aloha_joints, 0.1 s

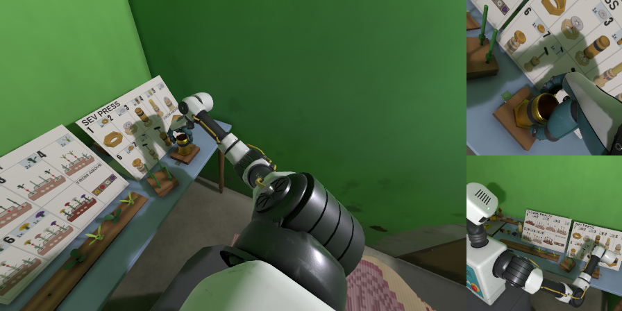R joints 31 37 83 54 -80 -30, 555 -411 94, -1 -1 -100, 88 47 -1, 59, tips 15 10 124, 24 84 125, 6 84 126, -10 41 66, -22 39 59. Torso joints 324. Base. Head -56 47. Camera 69 -54 644, 34 -57 -75, -83 -56 5
[0.537, 0.647, 1.452, 0.944, -1.404, -0.531, 0.62, 0.015, 0.010, 0.124, 0.024, 0.084, 0.125, 0.006, 0.084, 0.126, -0.010, 0.041, 0.066, -0.022, 0.039, 0.059, 0.324, 0.000, 0.000, 0.000, -0.979, 0.821]

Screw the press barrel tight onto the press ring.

[0.729, 0.624, 1.177, 1.095, -1.610, -1.040, 0.62, 0.015, 0.009, 0.125, 0.024, 0.085, 0.125, 0.006, 0.084, 0.126, -0.010, 0.041, 0.066, -0.021, 0.039, 0.059, 0.324, 0.000, 0.000, 0.000, -0.979, 0.821]
